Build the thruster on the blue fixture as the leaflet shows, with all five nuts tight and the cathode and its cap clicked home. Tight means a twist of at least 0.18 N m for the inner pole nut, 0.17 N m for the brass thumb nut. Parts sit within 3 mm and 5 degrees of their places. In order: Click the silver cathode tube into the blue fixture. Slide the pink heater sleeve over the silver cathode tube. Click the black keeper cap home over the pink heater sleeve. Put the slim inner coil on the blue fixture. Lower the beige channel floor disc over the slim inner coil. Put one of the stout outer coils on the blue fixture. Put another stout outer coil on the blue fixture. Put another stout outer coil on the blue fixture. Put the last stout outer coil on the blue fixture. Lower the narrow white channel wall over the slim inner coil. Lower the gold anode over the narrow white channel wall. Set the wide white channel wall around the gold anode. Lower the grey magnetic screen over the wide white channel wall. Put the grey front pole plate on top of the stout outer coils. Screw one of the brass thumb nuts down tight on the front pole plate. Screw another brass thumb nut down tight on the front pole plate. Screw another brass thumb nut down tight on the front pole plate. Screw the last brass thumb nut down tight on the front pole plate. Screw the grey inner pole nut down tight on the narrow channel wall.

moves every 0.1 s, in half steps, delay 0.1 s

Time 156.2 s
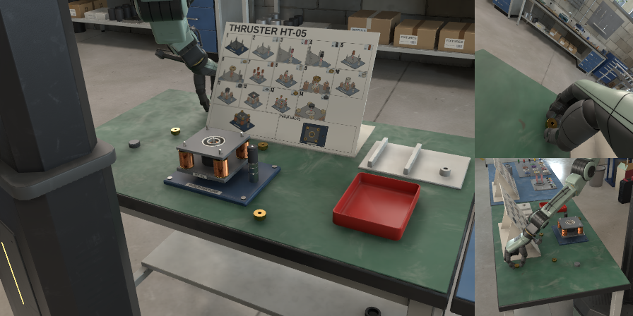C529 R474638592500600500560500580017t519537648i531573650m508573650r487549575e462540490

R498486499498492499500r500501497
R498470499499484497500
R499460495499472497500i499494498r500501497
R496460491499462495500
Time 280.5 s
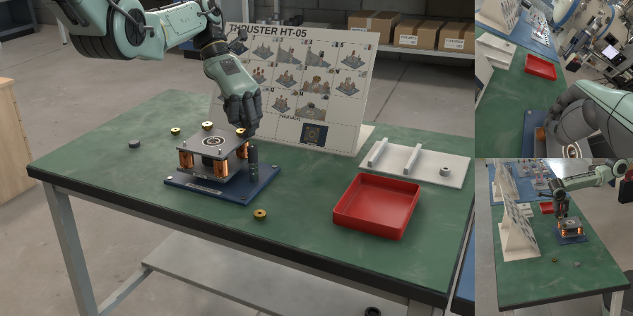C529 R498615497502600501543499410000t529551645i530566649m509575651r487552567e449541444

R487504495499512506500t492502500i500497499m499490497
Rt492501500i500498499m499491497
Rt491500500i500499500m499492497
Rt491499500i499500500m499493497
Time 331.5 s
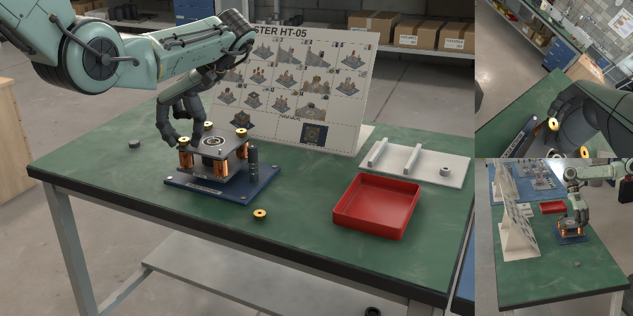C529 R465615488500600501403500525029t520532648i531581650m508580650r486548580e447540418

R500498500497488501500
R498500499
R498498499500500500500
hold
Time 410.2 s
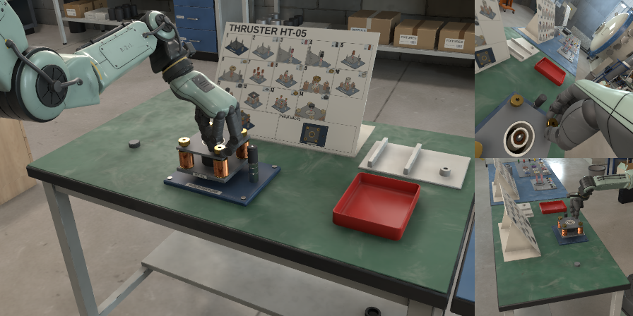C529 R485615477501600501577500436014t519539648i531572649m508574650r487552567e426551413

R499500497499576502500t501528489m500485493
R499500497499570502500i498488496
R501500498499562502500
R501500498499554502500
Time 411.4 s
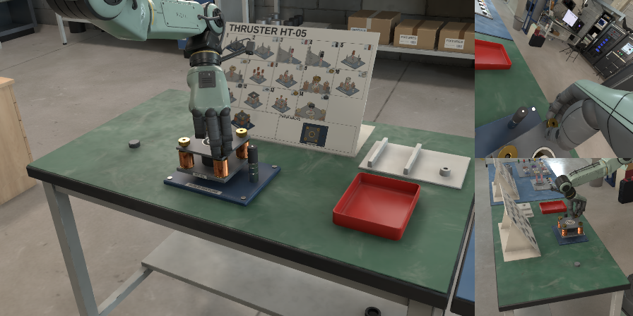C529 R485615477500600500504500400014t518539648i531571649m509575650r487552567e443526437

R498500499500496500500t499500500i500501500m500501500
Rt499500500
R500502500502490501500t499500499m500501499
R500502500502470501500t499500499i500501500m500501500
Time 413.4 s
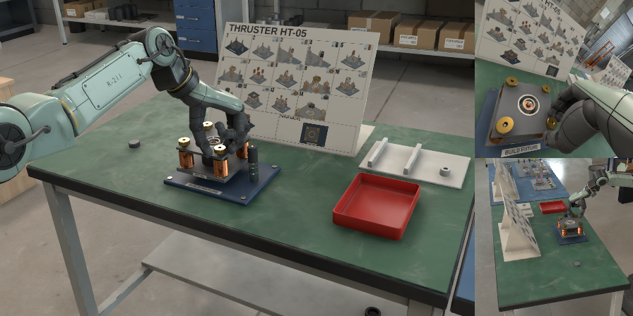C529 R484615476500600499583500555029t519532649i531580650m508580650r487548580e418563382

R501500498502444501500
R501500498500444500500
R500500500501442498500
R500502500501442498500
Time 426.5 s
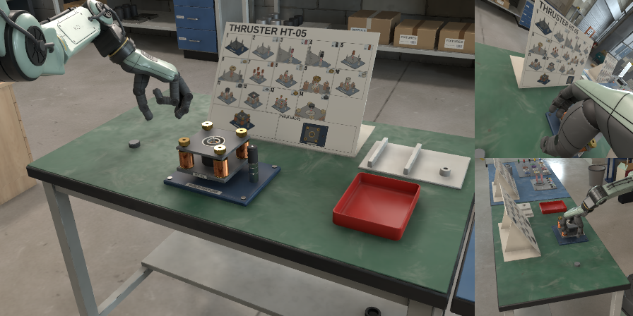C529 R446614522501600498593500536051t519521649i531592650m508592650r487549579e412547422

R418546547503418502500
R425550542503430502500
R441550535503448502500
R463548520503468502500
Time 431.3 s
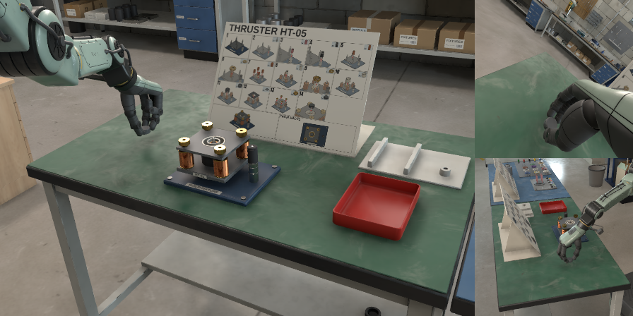C529 R434631540500600500537500593021t520536648i531577650m508576649r487551567e420549427

R534474464500464500500
R533476466500462500500
R532476468499462502500
R535478467499460502500
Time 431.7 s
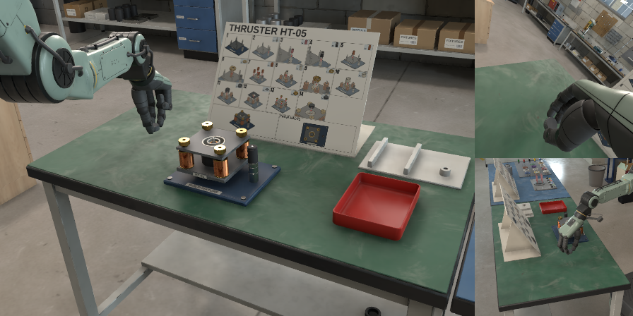C529 R441625533501600500511500599021t520536648i531577650m508576649r487551567e425553419

R535476467500458500500
R537476464500454500500
R538474462499450502500
R538472462497446501500
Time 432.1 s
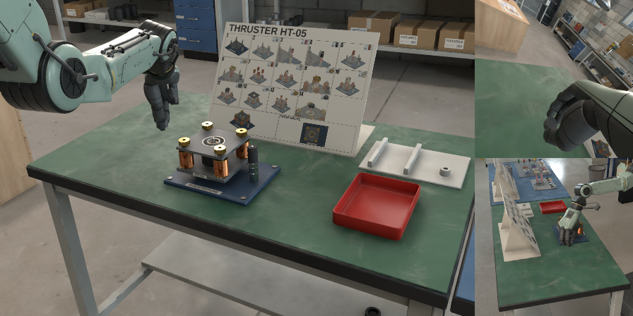C529 R449620525501600501477499597021t520536648i531577650m508576649r487551567e432553416

R541472461497442501500
R546470457497436501500
R550468453497432501500
R553468448497430501500
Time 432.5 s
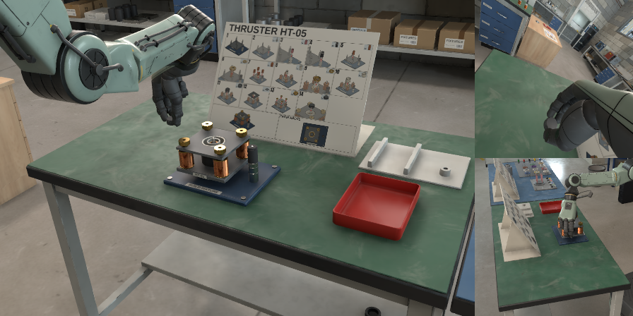C529 R458613516501600501436500577021t520536648i531577650m508576649r487551567e442549420

R556468442497428501500
R561470438497428501500
R565476436496430500500
R565492436496438500500
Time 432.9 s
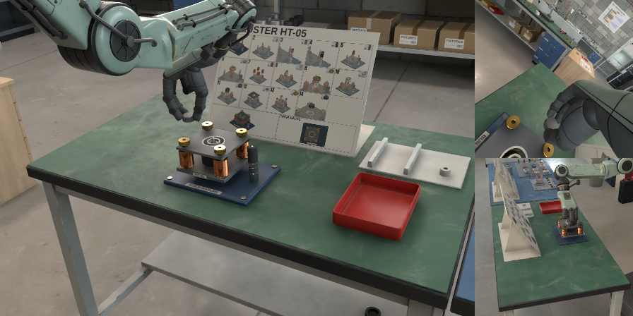C529 R470607503500600502406500533021t520536648i531577650m508576649r487551567e453539427

R559508442496450500500
R539524460496466500500
R518532480496482500500
R506522494
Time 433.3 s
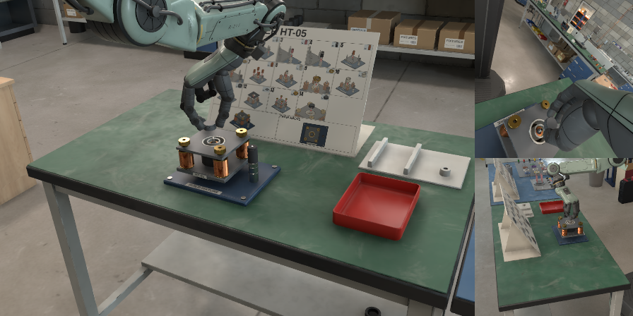C529 R481610492500600501400500501021t520536648i531577650m508576649r487551567e461532432

R501506498498498499500
R500500500
hold
hold
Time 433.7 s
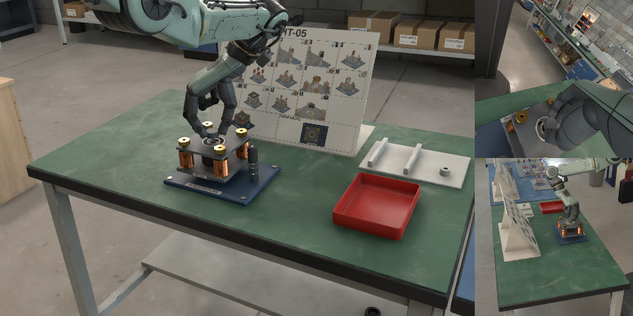C529 R481612492500600500400500499021t520536648i531577650m508576649r487551567e461531432

hold
hold
R500502500
R500504500
R500506500
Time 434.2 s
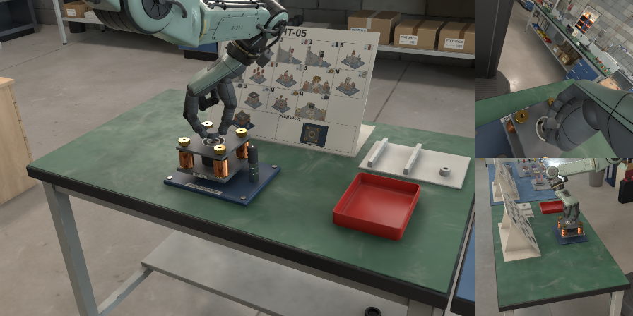C529 R481612492500600500400500499021t520536648i531577650m508576649r487551567e461530433

R500508500
R500508500
R500506500500504500500
R500502500500524500500
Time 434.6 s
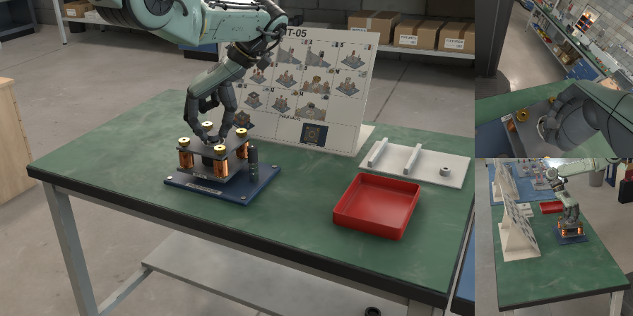C529 R481614492500600500400500499021t519536649i531577650m508576649r487551567e462530433

R498500499500546500500
R499500497500554500500
R499500497500562500500
R498500499500570500500
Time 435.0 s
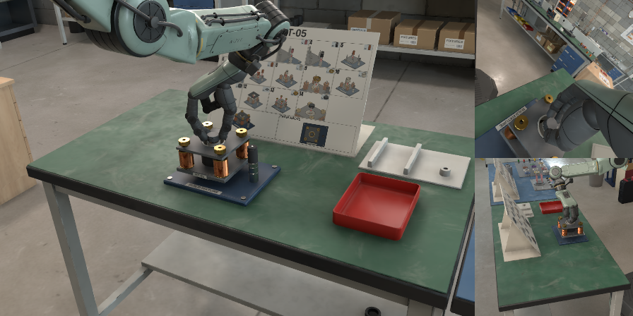C529 R481614492500600499405500533021t519536649i531577650m508577650r487551567e456542421

R499500497503574499500
R499500497503580499500
R498500499500584500500
R498500499500582500500
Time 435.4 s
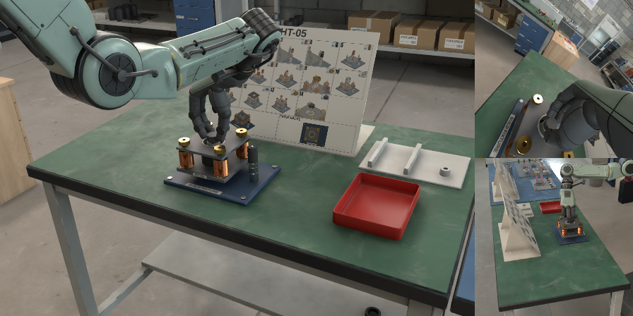C529 R481614492500600499439501579021t518536649i531576650m508577650r487551567e445554406

R498500499503578499500
R498500499503572499500
R498500499501568498500
R498500499501564498500
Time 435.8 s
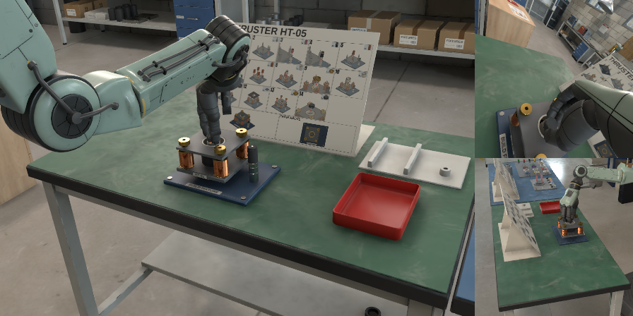C529 R481614492499600500493500600021t518536648i531576650m508577650r487551567e433560395

R498500499501560498500
R498500499501558498500
R498500499499556497500
R498500499498554499500
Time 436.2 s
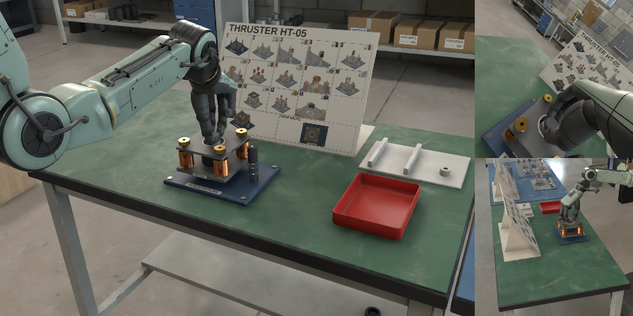C529 R480614492499600500537500593021t518537648i531577650m508577650r487551567e426562390

R498498499500556500500
R498500499501556498500
R498500499499556497500
R498500499498558499500t503507498r500501500
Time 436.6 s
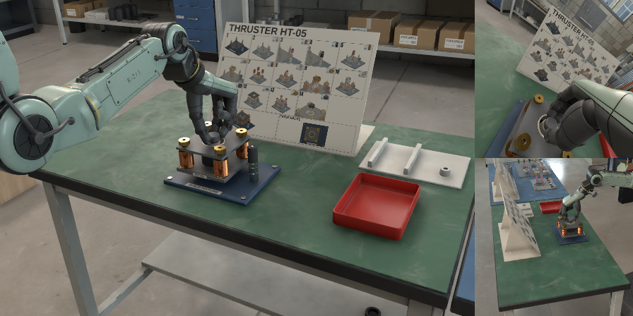C529 R480614492500600501572500569021t518537648i531577650m508577650r487551567e423563391

R497500501498562499500
R499500502498564499500
R499500502498568499500
R499500502498572499500
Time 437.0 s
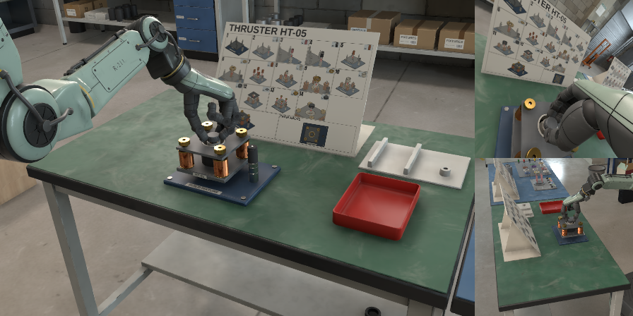C529 R480614492500600500596500528021t520537648i531577650m508577650r487552567e424561399

R499500502499574502500
R499498502499578502500
R499498502497582501500
R499500502497584501500
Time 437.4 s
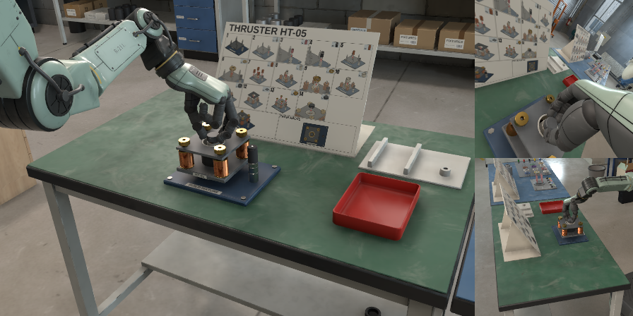C529 R480614492500600501596501471021t520537648i531577650m508577650r487552567e427554416

R499498502497582501500
R499498502497576501500
R500498500497572501500
R500498500499564502500
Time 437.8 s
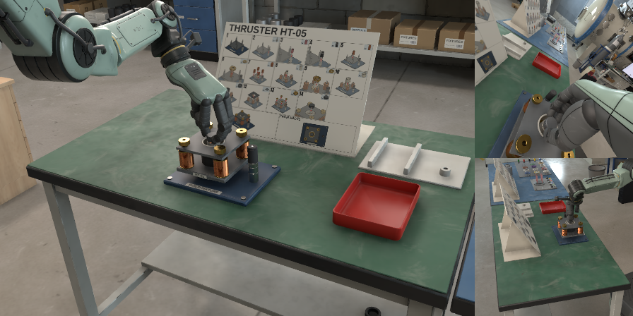C529 R480615493501600501563500422021t520537648i531577650m508577650r487552567e433542434

R500498500499556502500
R500498500499550502500
R500498500499530502500
hold
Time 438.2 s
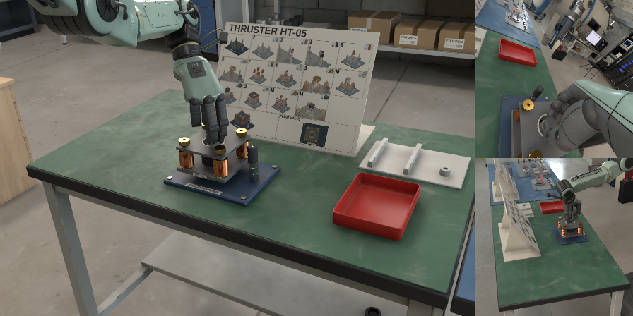C529 R480614493501600500526500404021t521537648i531577650m508577649r487552567e440530445

Rt499507498i499495499
hold
Rt500506498i500496499m500498499
R500500500t500502500i500499500m500499500
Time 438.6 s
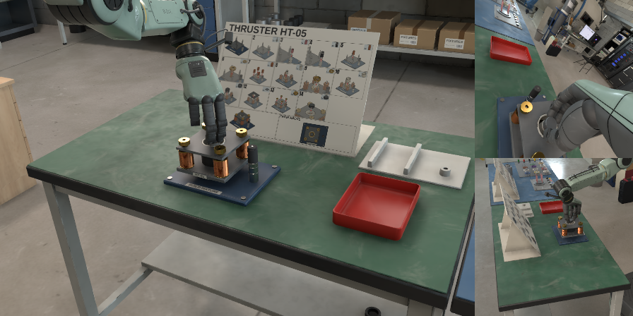C529 R480614493500600500525500403021t520536648i531577650m508576649r487552567e440530445

R500502500t501500500i500501500m500501500
R500500500500498500500t501500500
R500500500500494500500t501499500i500502500m500501500
R500502500500474500500t500499500m500501500
R500500500500454500500t500497500i500504500m500504500
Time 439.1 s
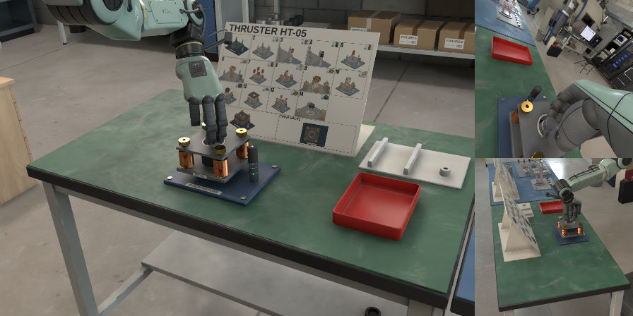C529 R480614493500600500530500405025t521535648i531579650m508578650r487552567e439533443

R498500499500446500500t500497500m500504500
R498500499500438500500i500502500
R498500499501430498500t500498500r500498505
R499500497501426498500t499498500r500497508
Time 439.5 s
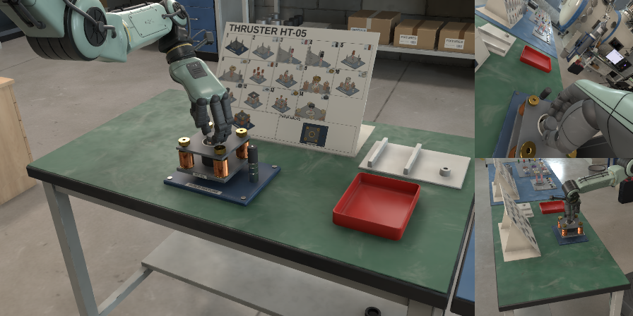C529 R480614493499600500568500427031t521532648i531582650m508582650r487552567e431546429

R499502497501422498500r500497509
R499502497501418498500r500499507
R499500497501418498500r500500505
R501500498501422498500r500500503
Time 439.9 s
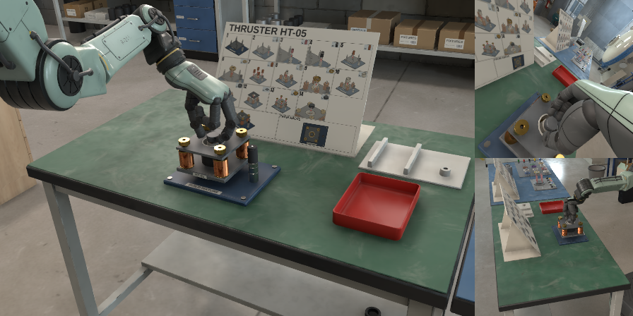C529 R480615492500600499598500479033t520530648i531582650m508582650r487549577e425557410

R501500498503426499500
R500500500503428499500
R501500498503432499500
R499500497502438501500
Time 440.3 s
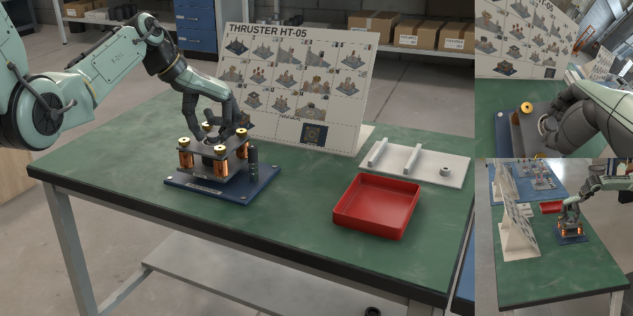C529 R480615492500600499594500534033t520530648i531582650m508582650r487548580e423561396

R501500498502442501500
R502500501503442499500
R500500500502444501500
R501500498502446501500
